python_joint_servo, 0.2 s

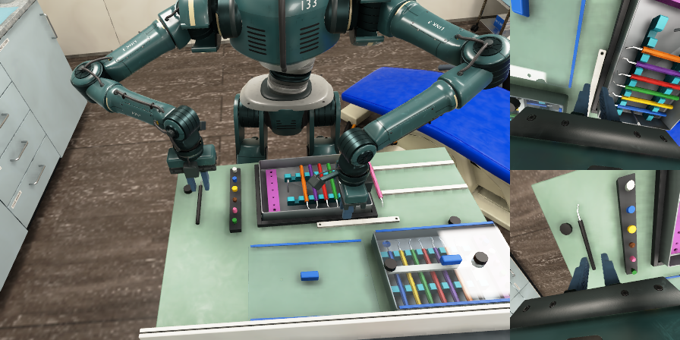R joints 64 56 -78 120 73 -89 57, 376 -217 933, 0 0 -100, -10 99 0, 24. L joints 90 37 -111 103 -94 70 -17, 436 150 912, 0 -1 -100, -99 -11 1, 19. Torso joints 456. Base. Camera 995 27 1647, -68 -11 -72, -7 99 -8
right.servo_j([1.120, 0.980, -1.358, 2.099, 1.276, -1.549, 0.993])
right.gripper.move(0.024)
left.servo_j([1.574, 0.652, -1.932, 1.804, -1.646, 1.215, -0.294])
left.gripper.move(0.019)
torso.move(0.456)
base.move(0.000, 0.000, 0.000)

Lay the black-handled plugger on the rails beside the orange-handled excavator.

right.servo_j([1.080, 1.012, -1.374, 2.066, 1.239, -1.498, 0.939])
left.servo_j([1.573, 0.652, -1.932, 1.804, -1.647, 1.215, -0.294])
